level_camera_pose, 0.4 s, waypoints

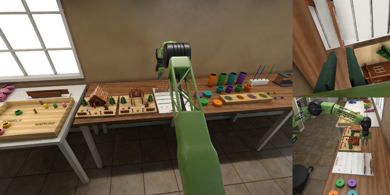R 125 615 1103, -1 100 -1, 11 -1 -99, 22. Base. Camera 757, 0 60 80, 100 0 0
R531654526499600499511499401022 B500500500

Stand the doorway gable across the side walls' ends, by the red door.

R567657542500600500511500401022
